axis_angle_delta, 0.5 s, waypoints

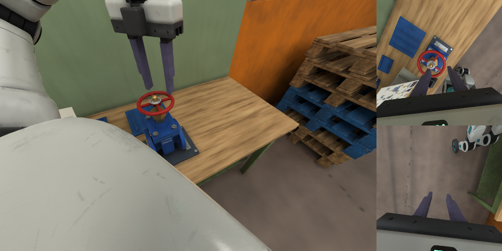R 382 -588 1128, 0 0 -100, 40 92 0, 45. L 311 305 1142, 0 0 -100, 34 -94 0, 54. Base. Head 40 49. Camera 130 51 1325, 50 43 -75, 64 -76 0

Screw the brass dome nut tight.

right position: 0.0 0.0 0.0; rotation: 0.97 -0.23 -0.07 0.1
left position: 0.6 -10.0 1.8; rotation: -0.02 0.94 -0.34 0.4; gripper: 7.3
